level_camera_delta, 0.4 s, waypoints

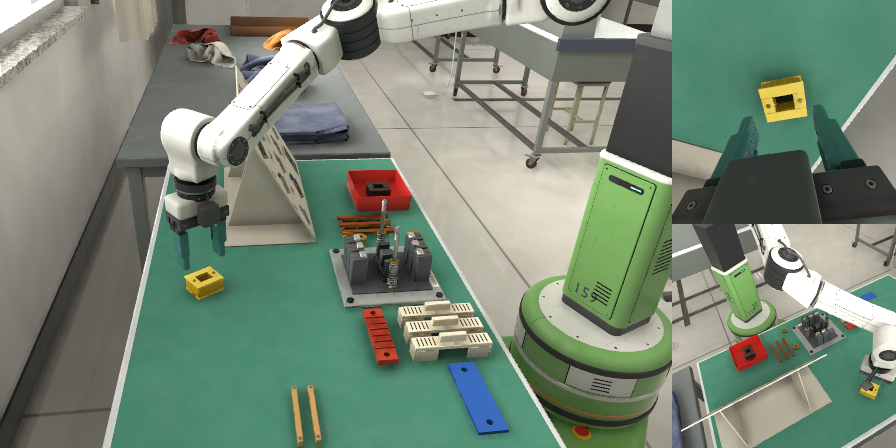R -215 566 876, 0 100 0, -74 0 -67, 61. Base. Camera 639, 2 49 87, 100 -4 0

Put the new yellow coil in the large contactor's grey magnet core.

R500543500500500500500 B500500500
